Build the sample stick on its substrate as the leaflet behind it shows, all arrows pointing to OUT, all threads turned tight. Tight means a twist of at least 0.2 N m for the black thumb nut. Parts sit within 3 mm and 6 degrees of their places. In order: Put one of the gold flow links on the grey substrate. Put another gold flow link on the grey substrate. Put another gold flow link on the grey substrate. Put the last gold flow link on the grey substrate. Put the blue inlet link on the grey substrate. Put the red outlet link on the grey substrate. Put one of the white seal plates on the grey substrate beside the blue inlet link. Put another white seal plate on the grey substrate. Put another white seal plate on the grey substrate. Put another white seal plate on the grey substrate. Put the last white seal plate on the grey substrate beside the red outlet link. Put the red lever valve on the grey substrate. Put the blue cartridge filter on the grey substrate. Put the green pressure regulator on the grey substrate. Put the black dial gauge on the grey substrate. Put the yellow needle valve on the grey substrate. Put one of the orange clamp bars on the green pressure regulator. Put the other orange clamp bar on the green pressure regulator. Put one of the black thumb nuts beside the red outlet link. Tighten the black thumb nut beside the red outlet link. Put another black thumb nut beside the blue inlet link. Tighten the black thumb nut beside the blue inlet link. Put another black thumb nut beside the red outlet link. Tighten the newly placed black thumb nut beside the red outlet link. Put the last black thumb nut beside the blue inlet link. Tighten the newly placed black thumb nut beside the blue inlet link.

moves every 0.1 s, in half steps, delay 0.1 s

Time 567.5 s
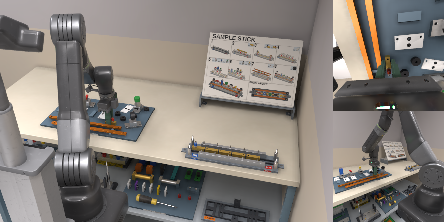C533 R432729579500600500528500596015e419600521

hold
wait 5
R502498497
hold
R502500497
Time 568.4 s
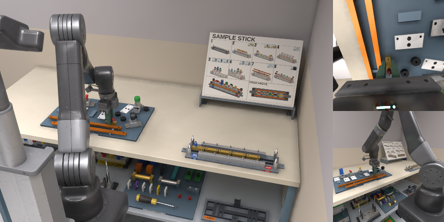C533 R432729579500600500528500596013e419600521

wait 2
R502480497
R502456497
R502430497
R508414495
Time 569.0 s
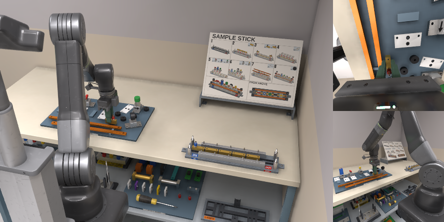C533 R433723579500600500528500596013e419597514

R532418486
R559434475
R591456461
R613472451
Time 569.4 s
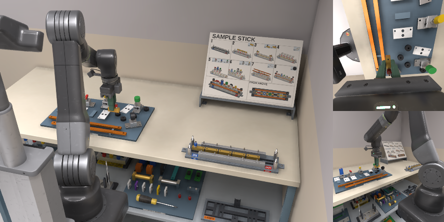C533 R442707575500600500528500596013e424592503

R622488447
R624498448
R624506448
R624510448
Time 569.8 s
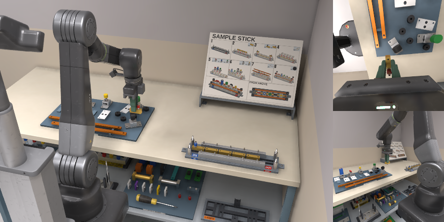C533 R469705564499600500528500596013e433591499

R624512448
R624512448
R622512447
R622512447
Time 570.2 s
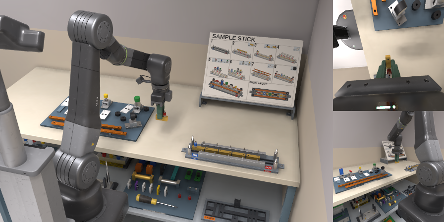C533 R496707553499600500528500596013e445594500

R624510448
R624510448
R624512448
R624512448
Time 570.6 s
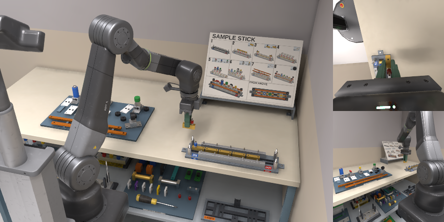C533 R520709543499600500528500596013e457597501

R624512448
R622512447
R621512449
R621512449
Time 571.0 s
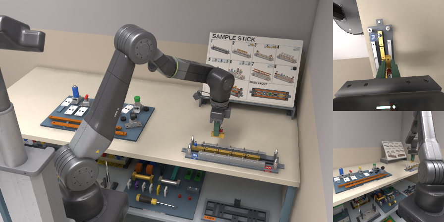C533 R551712530499600500528500596013e479608501

R621514449
R619516450
R609522454
R595526459
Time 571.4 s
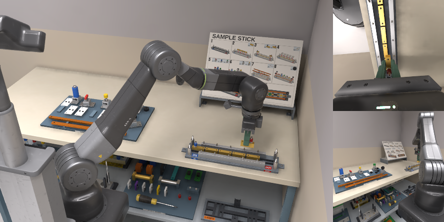C533 R578716519499600500528500596013e497623499

R566528472
R535524484
R513514494
hold
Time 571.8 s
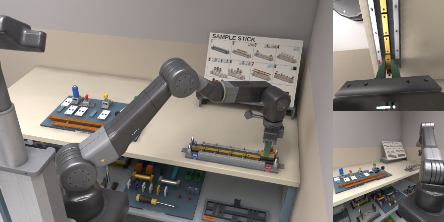C533 R591722513499600500528500596013e505632498

hold
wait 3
R496496500
hold
hold
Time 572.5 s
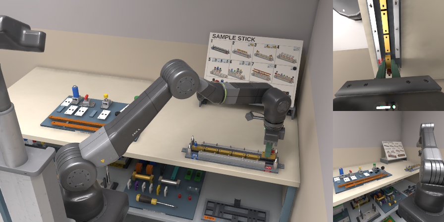C533 R591722513500600500528500596013e505632498

hold
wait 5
R496506500
R496514500
R496516500
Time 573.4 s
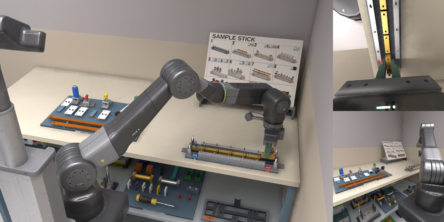C533 R591724513500600500528500596013e505632498

R497516498
R498516499
R498512499
R497508498
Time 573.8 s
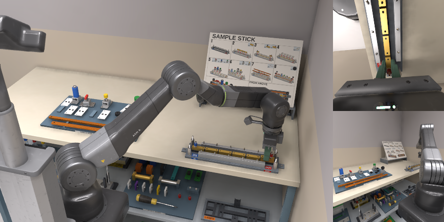C533 R591728514500600500528500596013e506634498

R497504498
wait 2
R498500499500500500510
R498500499500500500506
hold
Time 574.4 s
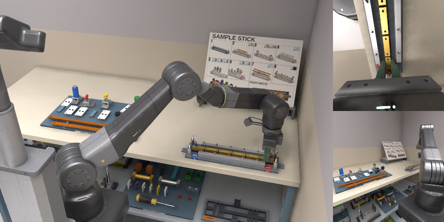C533 R591729514500600500527500596013e506634498

hold
hold
hold
R497496498
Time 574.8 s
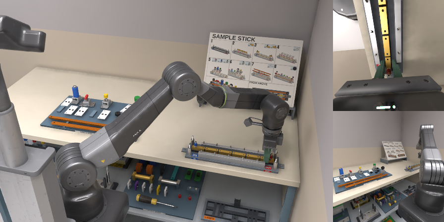C533 R591729514500600500527500596019e506634498

hold
hold
hold
R495482501
R487464506
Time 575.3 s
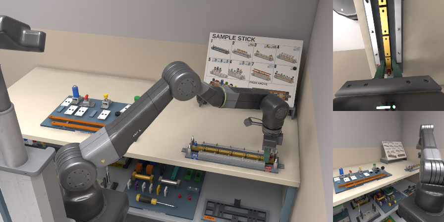C533 R590728514500600500527500596019e506634498

R467446520
R443440536500502500540
R420446552500504500540
R405460562500506500540
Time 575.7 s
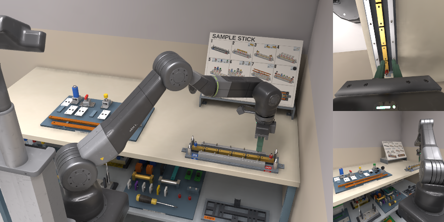C533 R579717521500600500529500596019e496622500

R397472567500506500540
R396480568502504501540
R395486570502504501529
R393488569500506500500
